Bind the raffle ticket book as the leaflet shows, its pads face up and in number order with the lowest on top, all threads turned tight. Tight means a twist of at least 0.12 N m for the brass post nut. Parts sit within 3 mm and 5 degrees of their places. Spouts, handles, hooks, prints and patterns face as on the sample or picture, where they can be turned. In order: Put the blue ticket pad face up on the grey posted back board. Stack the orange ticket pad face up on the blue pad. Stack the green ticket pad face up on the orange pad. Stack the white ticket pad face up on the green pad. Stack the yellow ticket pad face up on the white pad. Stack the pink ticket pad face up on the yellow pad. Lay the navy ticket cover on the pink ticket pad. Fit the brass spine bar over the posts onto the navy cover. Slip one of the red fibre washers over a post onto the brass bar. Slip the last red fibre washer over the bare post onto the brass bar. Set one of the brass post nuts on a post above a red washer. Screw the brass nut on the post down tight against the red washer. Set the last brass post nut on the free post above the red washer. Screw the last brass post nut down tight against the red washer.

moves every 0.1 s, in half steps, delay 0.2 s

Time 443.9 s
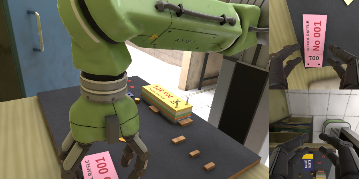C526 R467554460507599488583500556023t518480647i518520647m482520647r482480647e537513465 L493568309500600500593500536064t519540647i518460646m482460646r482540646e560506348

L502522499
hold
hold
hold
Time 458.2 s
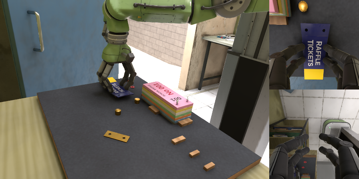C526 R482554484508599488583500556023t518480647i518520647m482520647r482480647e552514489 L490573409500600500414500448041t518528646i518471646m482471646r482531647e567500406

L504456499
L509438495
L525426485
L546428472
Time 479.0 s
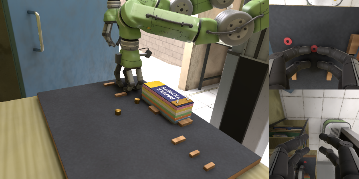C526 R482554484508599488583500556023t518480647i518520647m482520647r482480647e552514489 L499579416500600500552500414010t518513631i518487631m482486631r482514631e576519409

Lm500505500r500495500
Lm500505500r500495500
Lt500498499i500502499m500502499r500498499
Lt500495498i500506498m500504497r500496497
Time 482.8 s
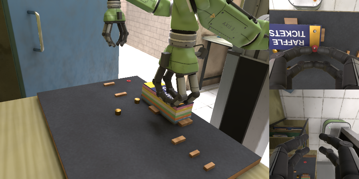C526 R482554484508599488583500556023t518480647i518520647m482520647r482480647e552514489 L529563365500600500551500414009t518513631i518488631m482494630r482506630e598520392

hold
hold
Lt500498499i500503499m500502499r500498499
Lt500499500i500501500m500501500r500499500
L502500499t500501500i500499500m500499500r500501500
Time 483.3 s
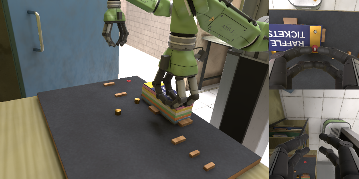C526 R482554484507599488583500556023t518480647i518520647m482520647r482480647e552514489 L529564365500600500551500414009t518513631i518488631m482494630r482506630e598521392

Lt500502500i500498500m500498500r500502500
Lt500503500i500497500m500497500r500503500
Lt500506500i500494500m500491500r500509500
Lt500505499i500494499m500490500r500511500
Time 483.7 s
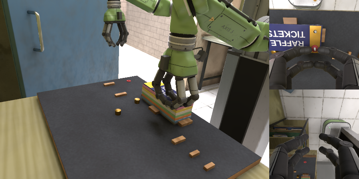C526 R482554484507599488583500556023t518480647i518520647m482520647r482480647e552514489 L529564365500600500551500414011t518515631i518487631m482492630r482508630e598521392

hold
Lt500500499i500498500
hold
Lt500499500
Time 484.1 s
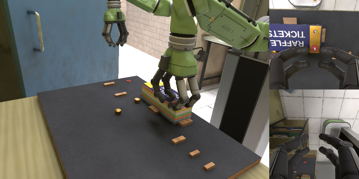C526 R482554484507599488583500556023t518480647i518520647m482520647r482480647e552514489 L529564365500600500551500414022t518520631i518482630m482483630r482518630e598521392

Lm500499500
L502494499
L502486499
L504472499
L504458501
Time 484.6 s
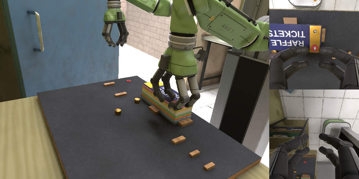C526 R482554484507599488583500556023t518480647i518520647m482520647r482480647e552514489 L529564365500600500552500414021t518519630i518481631m482481630r482519630e598521392

L502456501
L502466499
L502480499
L502492499
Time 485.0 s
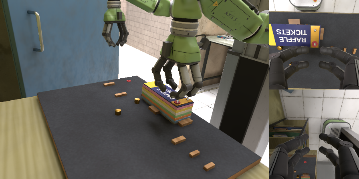C526 R482554484507599488583500556023t518480647i518520647m482520647r482480647e552514489 L529556365500600500551500414021t518519630i518481631m482481630r482519630e598517391

hold
hold
hold
L498498509t500501500i500499500m500499500r500501500
L493498521
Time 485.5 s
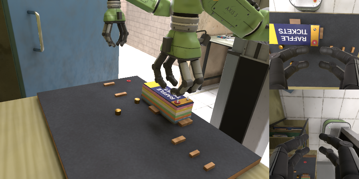C526 R482554484508599488583500556023t518480647i518520647m482520647r482480647e552514489 L529554365500600500551500414021t518519630i518481631m482481630r482519630e597516391

L484498538
L472498556
L463500573
L458498585
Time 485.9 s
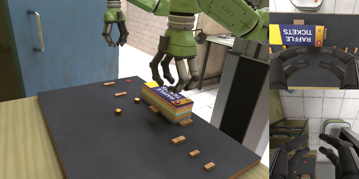C526 R482554484507599488583500556023t518480647i518520647m482520647r482480647e552514489 L527554369500600500552500414023t518520630i518480631m482480630r482520630e596516393

L456498592500500500500
L456498592
L456498592
L457498589
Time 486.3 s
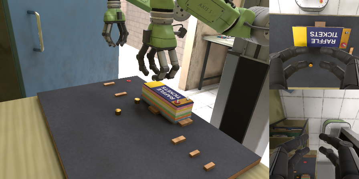C526 R482554484507599489583500556023t518480647i518520647m482520647r482480647e552514489 L517554387500600499552499414023t518520630i518480631m482480630r482520630e590516398

L456498592
L455498590
L455500590
L459508587
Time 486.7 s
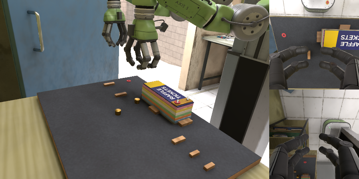C526 R482554484507599489583500556023t518480647i518520647m482520647r482480647e552514489 L507554407501600499552499414023t518520630i518480631m482480630r482520630e581514405

L464532577
L471556558
L485568534
L497566511
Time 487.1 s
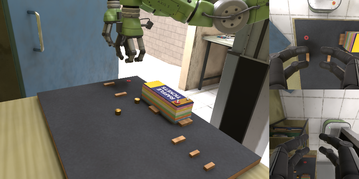C526 R482554484507599488583500556023t518480647i518520647m482520647r482480647e552514489 L498557426501600499552499414023t518520630i518480631m482480630r482520630e572512414

L504550499
L505530496
L503512497
hold
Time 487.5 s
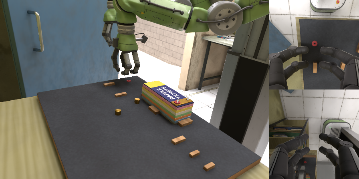C526 R482554484507599488583500556023t518480647i518520647m482520647r482480647e552514489 L496571430501600499552499414023t518520630i518480631m482480630r482520630e571514416

hold
L502506499
L501516498
L503522497
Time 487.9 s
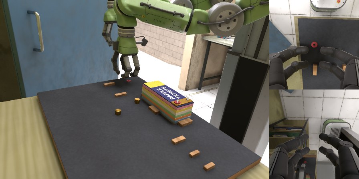C526 R482554484508599488583500556023t518480647i518520647m482520647r482480647e552514489 L496572430500600500552500414023t518520630i518480631m482480630r482520630e571515416

L504524499
L502520499
L502516499
L504508499
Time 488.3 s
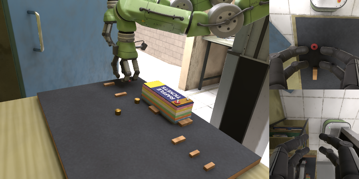C526 R482554484508599488583500556023t518480647i518520647m482520647r482480647e552514489 L496577430500600500552500414023t518520630i518480631m482480630r482520630e571515415

L504502499
hold
Lt500497500i500503500m500502500r500497500
Lt500495500i500505500m500505500r500495500
Lt500495500
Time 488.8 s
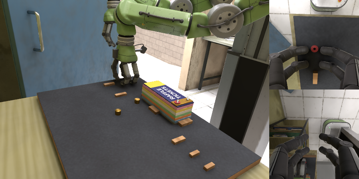C526 R482554484508599488583500556023t518480647i518520647m482520647r482480647e552514489 L495579430500600500552500414023t518520630i518480631m482480630r482520630e571516415

Lt500496500i500505500m500505500r500495500
Lt500497500i500505500m500505500r500495500
Li500505500m500505500r500495500
Lt500497500i500505500m500505500r500495500
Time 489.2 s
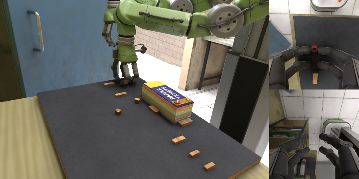C526 R482554484508599488583500556023t518480647i518520647m482520647r482480647e552514489 L495579430500600500552500414014t518515630i518485631m482485630r482515630e572516415

Lt500501500i500501500m500505500r500495500
Lm500505500r500495500
Li500500499m500505500r500495500
Lt500499499i500502499m500501499r500499499
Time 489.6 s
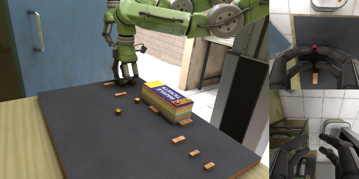C526 R482554484507599488583500556023t518480647i518520647m482520647r482480647e552514489 L495579430500600500552500414009t518513631i518488631m482490630r482509630e571516415

Lt500496499i500505498m500503498r500497498
Lt500495498i500507497m500504497r500496497
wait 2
L502488499
L504474499
L502452499
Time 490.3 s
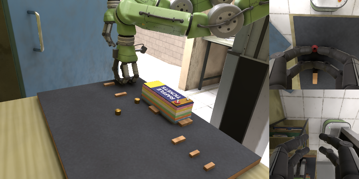C526 R482554484507599488583500556023t518480647i518520647m482520647r482480647e552514489 L496579430500600500552500414009t518513631i518488631m482494630r482506630e571516415

L506434498
L511418488
L522420475500506500500
L536444452500524500500
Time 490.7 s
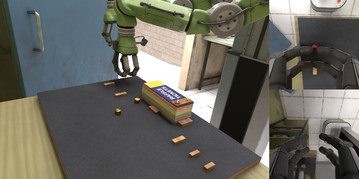C526 R482554484508599488583500556023t518480647i518520647m482520647r482480647e552514489 L496570430500600500552500414009t518513631i518488631m482494630r482506630e572515415

L553476431499542498500
L565494417499548498500
L569498413499548498500
L569500413499548498500
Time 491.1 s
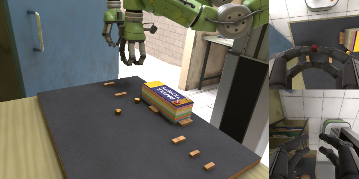C526 R482554484508599488583500556023t518480647i518520647m482520647r482480647e552514489 L502558421499600500537500407009t518513631i518488631m482494630r482506630e577516411

L568502412499548498500
L568502412499548498500
L568500412498548499500
L568500412498548499500
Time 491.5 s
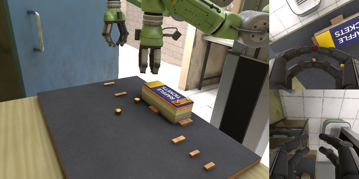C526 R482554484508599488583500556023t518480647i518520647m482520647r482480647e552514489 L516558402499600501503501400009t518513631i518488631m482494630r482506630e590519403

L567502414498546499500
L559502424499544498500
L549504438499538498500
L532510459498522499500
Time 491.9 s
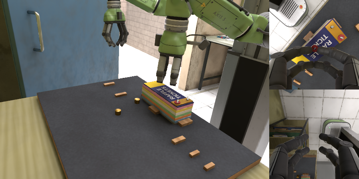C526 R482554484508599488583500556023t518480647i518520647m482520647r482480647e552514489 L530558383499600501468500405009t518513631i518488631m482494630r482506630e602519398

L517514480
L508510493
L504504499
hold
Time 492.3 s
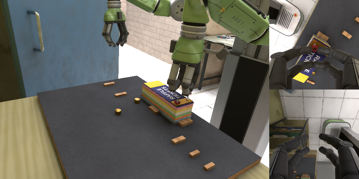C526 R482554484507599488583500556023t518480647i518520647m482520647r482480647e552514489 L537560374499600500452500412009t518513631i518488631m482494630r482506630e607519397

hold
L502502501
L502506501
L502508501500502500500
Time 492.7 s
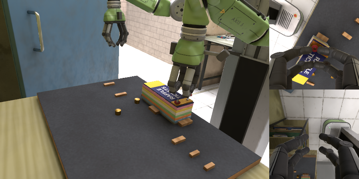C526 R482554484507599488583500556023t518480647i518520647m482520647r482480647e552514489 L537561374500600500452500412009t518513631i518488631m482494630r482506630e607519397

L502510499
L502512499
L502512501
L502508501
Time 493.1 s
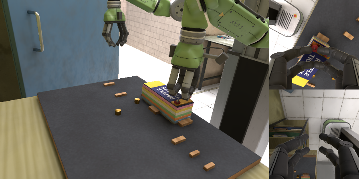C526 R482554484507599488583500556023t518480647i518520647m482520647r482480647e552514489 L537563374500600500451500413009t518513631i518488631m482494630r482506630e608520397

hold
hold
hold
Lt500498499i500503498m500502499r500498499
Lt500501500i500501500m500501500r500499500
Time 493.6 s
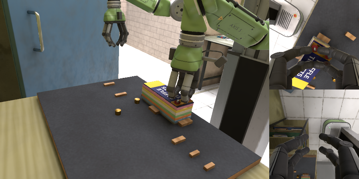C526 R482554484507599488583500556023t518480647i518520647m482520647r482480647e552514489 L537564374500600500451500413009t518513631i518488631m482494630r482506630e608521397

Li500499500m500499500r500501500
Lt500502500i500498500m500498500r500502500
Lt500503500i500496500m500496500r500504500
Lt500506500i500492500m500489500r500511500
Lt500504500i500494500
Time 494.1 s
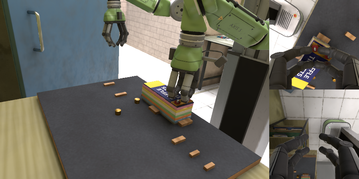C526 R482554484507599488583500556023t518480647i518520647m482520647r482480647e552514489 L537564374500600500451500413010t518514631i518488631m482492630r482507630e608521397

hold
hold
hold
hold
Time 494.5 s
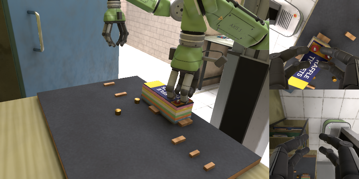C526 R482554484507599488583500556023t518480647i518520647m482520647r482480647e552514489 L537564374500600500451500413022t518519631i518481631m482483630r482517630e608521397

hold
L502494499
L502486499
L504472499
L504458501
L502456501
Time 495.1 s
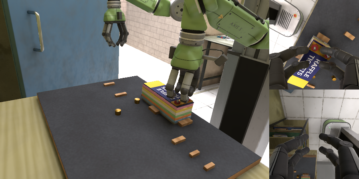C526 R482554484507599488583500556023t518480647i518520647m482520647r482480647e552514489 L537563374500600500451500413022t518520631i518481631m482482630r482518630e608521397

Re498502501 L502466499e495470497
L502480499
hold
hold
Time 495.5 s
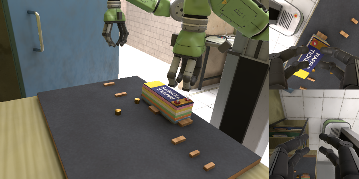C526 R482554484508599488583500556023t518480647i518520647m482520647r482480647e552514489 L537555374500600500451500413022t518519631i518481631m482482630r482518630e607516397

hold
Lm500499501r500501501
L504498499t500506506i500494506m500493507r500507507
Lt500521514i500477515m500477516r500524516
Lt500539517i500458517m500457517r500543517
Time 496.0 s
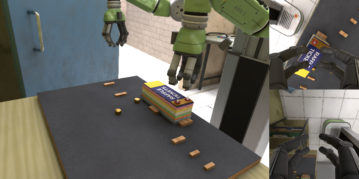C526 R482554484508599488583500556023t518480647i518520647m482520647r482480647e552514489 L537554374500600500451500413023t518520631i518481631m482481631r482519631e607514397

Lt500545510i500452510m500453510r500548510
Lt500533502r500534501
Lt500519498i500482498m500483498r500517498
Lm500494498
